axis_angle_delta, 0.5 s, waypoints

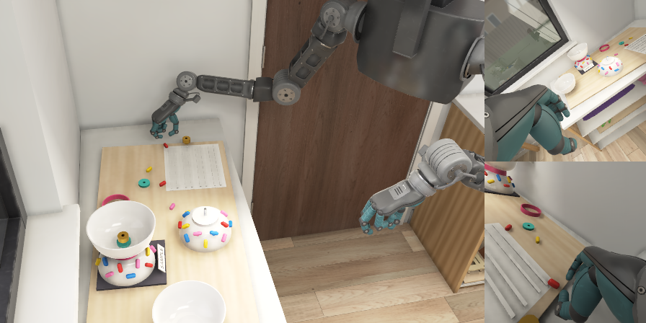R 398 -683 38, 8 12 -99, 92 -39 3, 11, tips 17 29 106, 17 66 108, 6 43 74, -10 40 66. L 565 204 314, 0 0 -100, -77 64 0, 40, tips 15 -19 125, 23 -74 125, 6 -74 125, -10 -40 66. Base. Camera 1455 454 1183, -62 -46 -63, -62 78 4

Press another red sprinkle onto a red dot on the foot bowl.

right position: 1.6 1.2 -2.4; rotation: -0.84 0.42 -0.35 9.2; gripper: 1.1; thumb: 0.0 0.0 0.0; index: 0.0 0.0 0.0; middle: 0.0 0.0 0.0; ring: 0.0 0.0 0.0
left gripper: 4.0; thumb: 0.0 0.0 -0.1; index: 0.0 0.0 0.0; middle: 0.0 0.0 0.0; ring: 0.0 0.0 0.0
